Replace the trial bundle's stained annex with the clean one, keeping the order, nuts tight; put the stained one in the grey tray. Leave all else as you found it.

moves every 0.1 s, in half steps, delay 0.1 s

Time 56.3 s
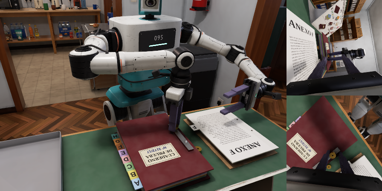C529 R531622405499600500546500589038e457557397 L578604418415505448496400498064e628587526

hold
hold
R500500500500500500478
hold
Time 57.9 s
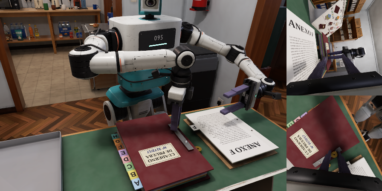C529 R531620404500600500541500591026e456557397 L578604418415505448496400498064e628587526

R503480501500558500500
R508480503500578500500
R513484505500592500500e514480502
R521492508500598500500
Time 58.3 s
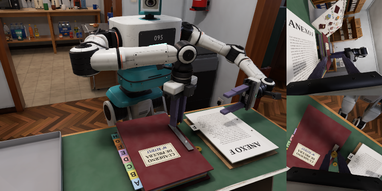C529 R532616404500600500584500555026e458554397 L578604418415505448496400498064e628587526

R526500510500600500500
R529504511500602500500
R529504511499600498500
R526506510499596498500
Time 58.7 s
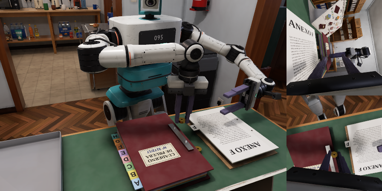C529 R538617406499600500600501490026e463553398 L578604418415505448496400498064e628587526

R523508507499588498500
R519512507502570499500
R513512505502554499500
R510512507500544500500
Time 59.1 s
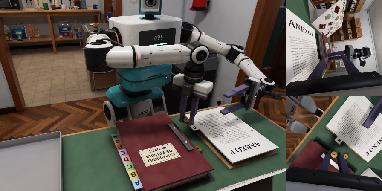C529 R543619408500600500573500432026e468553398 L578604418415505448496400498064e628587526

R509516505500538500500
R508526503500536500500
R505538502500534500500
R503554501499530498500
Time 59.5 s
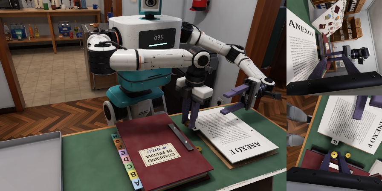C529 R544625409500600500551500414026e470556399 L578604418415505448496400498064e628587526

R502564499499528498500e502524499
R500556500500522500500
R500540500500514500516
R500520500500508500500
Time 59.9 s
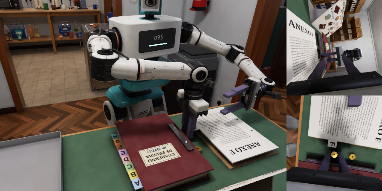C529 R544637409500600500536500407026e470561399 L578604418415505448496400498064e628587526

R500506500
hold
hold
hold
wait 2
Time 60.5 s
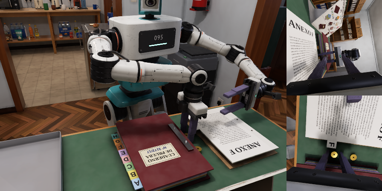C529 R544638409500600500535500406042e470561399 L578604418415505448496400498064e628587526

R500484500
R500464500
R500436500
R495416498500502500513
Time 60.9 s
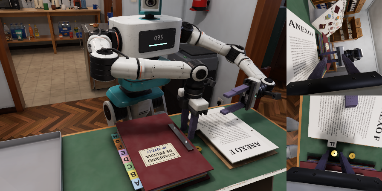C529 R544630409500600500535500406042e470558399 L578604418415505448496400498064e628587526

R480410494507510497500
R460418485515520493500
R436446474525532491500
R418474469534542487500
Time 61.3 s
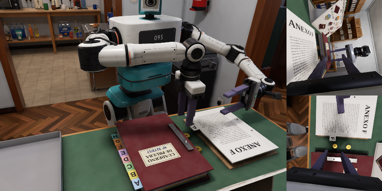C529 R538613407505600507525506403055e463552398 L578604418415505448496400498064e628587526

R409492464536546484500
R408496462535546484500 L497500499
R411496463535546486500e380520530 L489502494502500499500e497508497
R413496463537548485500 L474504486501500497500e491518491
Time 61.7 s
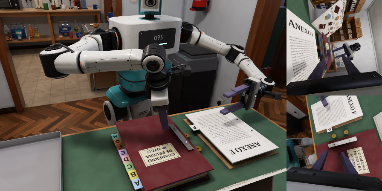C529 R516611398526592531489535407055e428559401 L577604417415505448496400497064e627587526

R411496459537548485500 L452506476502500495500e487524482
R410496457535546484500 L435506463e481530472
R413494458535546484500 L423508456504500494500e474536461
R413496458535546486500 L418508454504500494500e469538455
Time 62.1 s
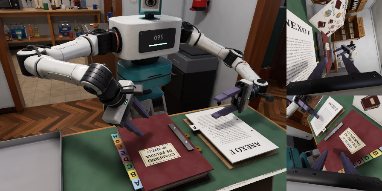C529 R496610388550576540464561429055e407562412 L564605410415510449492400495064e623594519

R414504456537548485500 L415508453504498494500e470530452
R419514458536548484500 L415510453504498494500e472512449
R439538466535546484500 L420508455504498494500
R461560476531542486500 L430508461504500494500
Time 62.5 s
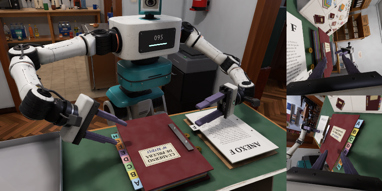C529 R480612380571560538454579460055e398563420 L547607401415514449488401493064e618598511

R478556486522530490500 L448506473
R488540492514518496500 L468504482501498497500
R497520497 L485502491
R500506500500502500500
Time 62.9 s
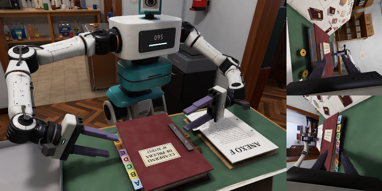C529 R476623377581550531453587483055e395565423 L537608395416517448485402491064e614597503

hold
hold
R508510503 L492506497
R519520507 L481510493
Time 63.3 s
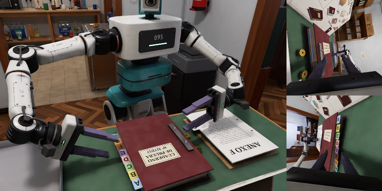C529 R477624378581550530453587482055e395565423 L536608395416517448485402491064e613597502

R527524512 L479516492
R532522512 L481518493
R534516513 L489518496
R534506511502500499494 L495518498
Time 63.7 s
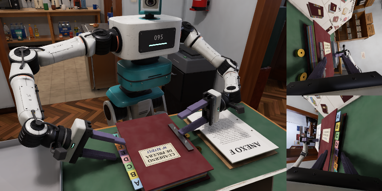C529 R482628380581550531453587482055e396566422 L532612393416517448485402491064e611599500

R524488509504500489500
R513474505508500479489 L498508501
R517470503510500474500
R531468506509500472485
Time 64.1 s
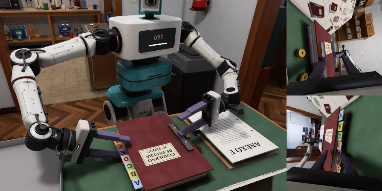C529 R486626381586539532464592487045e397568421 L533612393416517448485401491063e611600500

R551476510510500474500
R565484512507498477500
R569486513506498480500
R569490513507500481496
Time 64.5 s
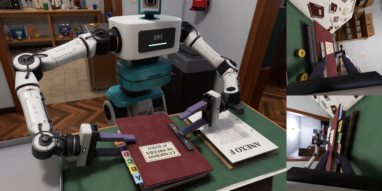C529 R493624382591525533476597492043e401572418 L533612393417517448485402491063e611600500

R582490516505498482500
R569492513503498488500
R555488510502500490500
R545486508501500493500
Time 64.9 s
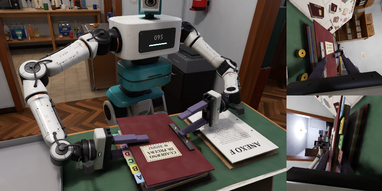C529 R505625384592516535485599495041e406576415 L533612393416517448485401491063e611600500

R529486506
R520486504
hold
hold
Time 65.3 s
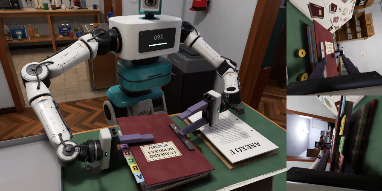C529 R509624385593514534487599495040e407578414 L533612393416517448485401491063e611600500

R505492502501498497492 L499504503
R501496502501498497460e505496496 L505494506500502500500e510492502
R501498502 L517484519498502505500
R501496502 L530472528493500510500
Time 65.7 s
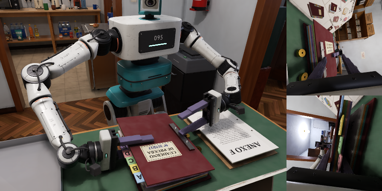C529 R508625385593512535489599496028e408578414 L534611394416517449486401491064e611599501

L535474539491500513500
R503492501499500498500 L534484542490500518500
L526490534491500515500
L517492523492500510500
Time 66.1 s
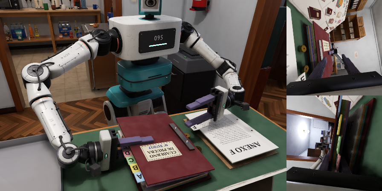C529 R508625385593512535488599496028e408578413 L542607403415503447497400498064e614605512

R501484502502500495500
R500476500504500489500 L502500504
R500460500504500485500
R500440500506500480500
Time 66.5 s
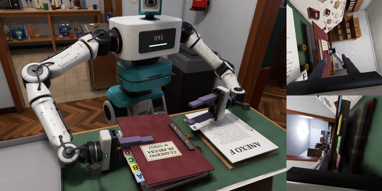C529 R508625385593513535488599496028e407577414 L543606404415500447500400500064e613607514

R503418501508500474500
R503408503508500474500
R503418503505500478500
R503432501504500480500
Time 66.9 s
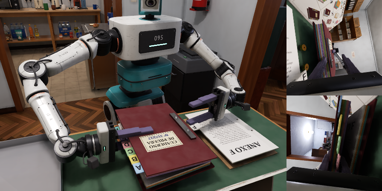C529 R508612385594505535496600499028e405575415 L543606404415500447500400500064e613607513

R502452499
hold
R503476501
hold
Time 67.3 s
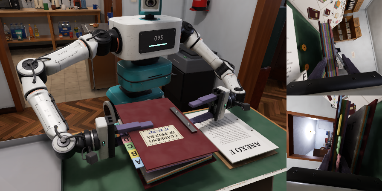C529 R508609385594503535497600499028e404574416 L543606404415500447500400500064e613607513

hold
hold
L500498504
L498496505
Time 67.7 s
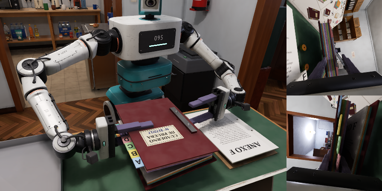C529 R508609385594503535497600499028e404574416 L543606404415500447500400500064e613607513

hold
hold
hold
hold
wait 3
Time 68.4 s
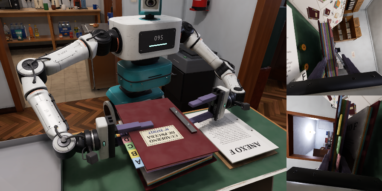C529 R508609385594503535497600499029e404574416 L543606404415500447500400500064e613607514

hold
hold
hold
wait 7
L492496497
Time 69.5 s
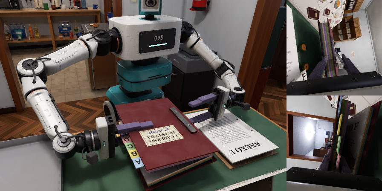C529 R508609385594503535497600499029e404574416 L542606404415500447500400500064e613607514

L482492490
L461494478e488496468
L443498466500500500500e478498455
L432498461e468502449
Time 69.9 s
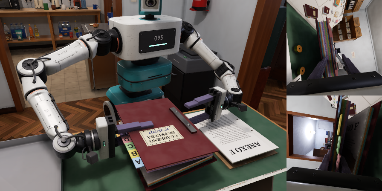C529 R507610384594505534495600499029e404574416 L537606399415501447499400500064e611606508

L414492460e458504442
L398486458
L387482459
R501496502499500498510 L502496504498500501500
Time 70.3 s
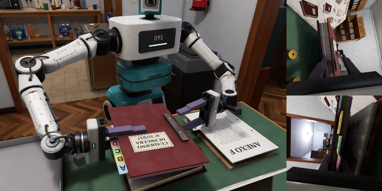C529 R502610380595508531493600498029e402572417 L531608393416506447494400497065e609604501

hold
hold
hold
R503478503503500488487
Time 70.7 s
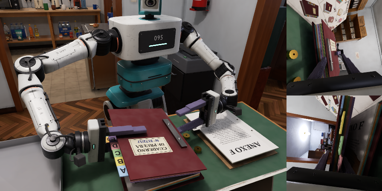C529 R502612380594510532490599497041e402572417 L530608393416506447495400497065e608604501

hold
hold
hold
hold
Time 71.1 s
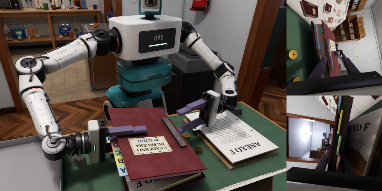C529 R502613380594510532490599498034e403573417 L531607393416505446495400498064e608604501

hold
R501478502500502489467
R501480502
hold
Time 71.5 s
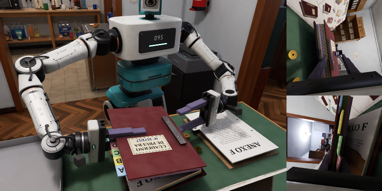C529 R502613381595511531490599497028e402572417 L531607393416505446495400498064e608604502

hold
hold
hold
hold
hold
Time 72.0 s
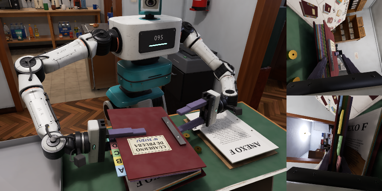C529 R502613380594512531489599497028e402572417 L531607393416505446495400498064e608604502

L505498506
L511498510
L517498512
L517498512500500500500
L517498514501500497500
